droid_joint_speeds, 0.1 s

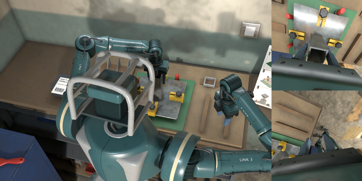R joints 78 64 -61 123 -84 108 103, 364 -268 222, 0 0 -100, -70 -71 0, 44. L joints 105 26 -107 91 -76 80 73, 484 94 173, 0 0 -100, 19 -98 0, 60. Torso joints 484. Base. Camera -409 -383 1280, 54 37 -76, 47 -88 -9

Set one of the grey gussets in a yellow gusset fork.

[0.00, 0.01, 0.01, 0.01, 0.01, 0.00, 0.00, 0.60, 0.01, 0.00, 0.00, 0.02, 0.00, 0.00, 0.01, 0.43, -0.001, 0.000, 0.000, 0.00]
